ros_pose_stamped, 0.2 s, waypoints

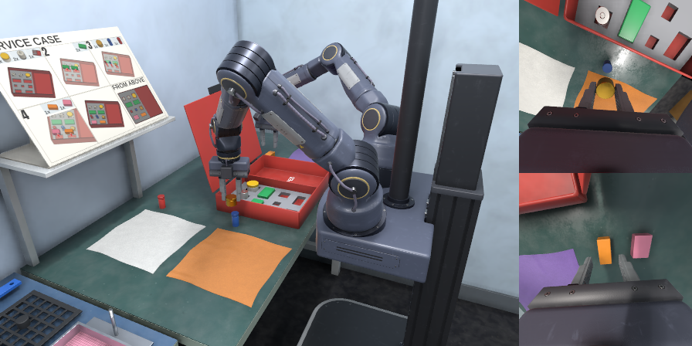R 557 -406 69, 0 1 -100, 100 -6 0, 49. L 427 150 115, 0 1 -100, -95 -30 0, 34. Base. Camera -101 1014 657, 41 -81 -42, -90 -44 -3
right_pose: {position: {x: 0.5573, y: -0.4064, z: 0.0688}, orientation: {x: -0.727, y: -0.687, z: -0.002, w: 0.003}}
right_gripper: {position: 0.0487}
left_pose: {position: {x: 0.4266, y: 0.1505, z: 0.1154}, orientation: {x: -0.805, y: 0.593, z: 0.002, w: 0.003}}
left_gripper: {position: 0.0339}
base: {forward: 0.0000, left: 0.0000, turn_left: 0.000}

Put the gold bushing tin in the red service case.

right_pose: {position: {x: 0.5574, y: -0.4066, z: 0.0685}, orientation: {x: -0.726, y: -0.688, z: -0.001, w: 0.003}}
left_pose: {position: {x: 0.4080, y: 0.0970, z: 0.1154}, orientation: {x: -0.810, y: 0.586, z: -0.001, w: -0.002}}
left_gripper: {position: 0.0313}
base: {forward: 0.0000, left: -0.0002, turn_left: 0.000}
